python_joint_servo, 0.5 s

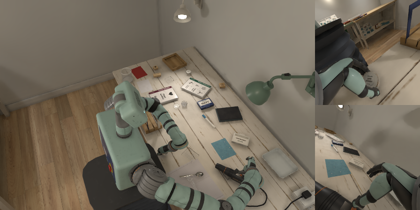R joints 58 53 -67 69 134 -33 -25, 597 -197 98, -3 42 -91, 83 51 21, 72, tips 13 -3 105, 17 82 105, 4 82 106. L joints 51 28 -76 105 131 -139 -37, 257 119 31, 16 33 -93, 98 -14 12, 39, tips 13 -9 105, 17 -61 105, 3 -60 105. Torso joints 269. Base. Camera -72 -748 1462, 23 64 -74, 92 -40 -6
right.servo_j([1.018, 0.932, -1.177, 1.203, 2.347, -0.580, -0.434])
right.gripper.move(0.072)
right.move_thumb(0.013, -0.003, 0.105)
right.move_index(0.017, 0.082, 0.105)
right.move_middle(0.004, 0.082, 0.106)
left.servo_j([0.897, 0.484, -1.329, 1.834, 2.278, -2.429, -0.654])
left.gripper.move(0.039)
left.move_thumb(0.013, -0.009, 0.105)
left.move_index(0.017, -0.061, 0.105)
left.move_middle(0.003, -0.060, 0.105)
torso.move(0.269)
base.move(0.000, 0.000, 0.000)

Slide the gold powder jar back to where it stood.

right.servo_j([1.020, 0.936, -1.178, 1.208, 2.346, -0.579, -0.430])
right.gripper.move(0.073)
left.servo_j([0.980, 0.451, -1.476, 1.873, 2.234, -2.446, -0.812])
left.gripper.move(0.024)
left.move_thumb(0.013, -0.019, 0.104)
left.move_index(0.017, -0.055, 0.104)
left.move_middle(0.003, -0.056, 0.104)
